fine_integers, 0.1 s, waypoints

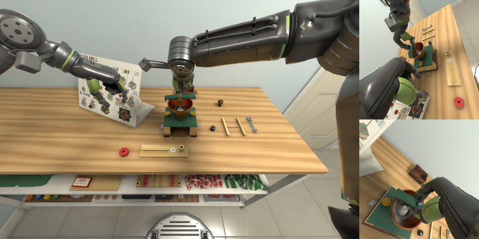R 535 1 195, 3 -5 -100, 100 -2 3, 17, tips 16 30 124, 24 62 126, 7 62 124, -10 43 56, -22 42 50. L 430 212 244, 0 -1 -100, -43 90 0, 22, tips 15 -21 125, 15 -73 126, 7 -43 74, -10 -40 66, -21 -39 59. Base. Head 0 46. Camera 103 2 497, 70 0 -72, 0 -100 0
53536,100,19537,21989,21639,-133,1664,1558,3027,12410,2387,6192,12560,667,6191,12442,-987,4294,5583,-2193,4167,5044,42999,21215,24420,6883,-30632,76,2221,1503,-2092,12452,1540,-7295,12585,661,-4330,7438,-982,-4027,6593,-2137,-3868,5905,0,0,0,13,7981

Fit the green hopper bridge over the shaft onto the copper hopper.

53554,93,19491,21993,21637,-130,204,1675,4981,11766,2173,5095,12165,593,5240,12017,-998,4316,5576,-2157,4170,5035,43015,21204,24421,6867,-30605,24,2293,1525,-2068,12454,1539,-7357,12580,659,-4339,7412,-984,-4025,6599,-2059,-3895,5841,-13,-10,4,151,7962
